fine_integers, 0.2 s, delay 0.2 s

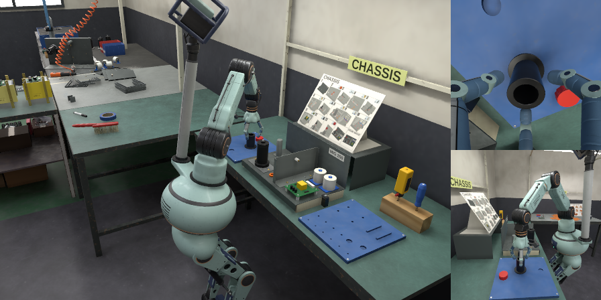R 384 390 74, 0 0 -100, 86 51 -1, 66, tips 0 -41 146, 36 20 146, -35 20 147. Base. Camera -616 -1291 961, 40 80 -45, 90 -44 0
38425,39006,7395,-15512,-27306,84,6592,0,-4110,14611,3565,2036,14616,-3531,2032,14650,0,0,0

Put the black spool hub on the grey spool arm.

38427,39008,6895,-15511,-27310,57,6071,0,-3710,14611,3165,1836,14616,-3131,1832,14650,-2,-5,0
